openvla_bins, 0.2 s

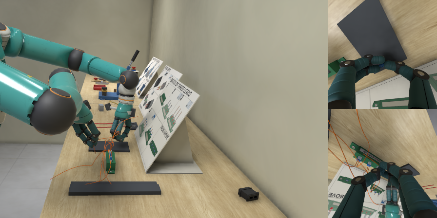R -231 106 1057, 27 81 53, -82 -10 56, 0, tips 0 -2 146, 12 1 147, -12 3 147. L -166 119 1239, -16 97 19, 38 -12 92, 2, tips 0 12 130, 12 -3 129, -12 -12 131. Base. Camera 435, 9 -97 -22

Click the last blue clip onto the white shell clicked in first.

130 118 114 135 106 127 0 128 128 128 128 128 128 128 128 128 128 128 128 128 128 128 0 128 128 128 128 128 128 128 128 128 128 128 128
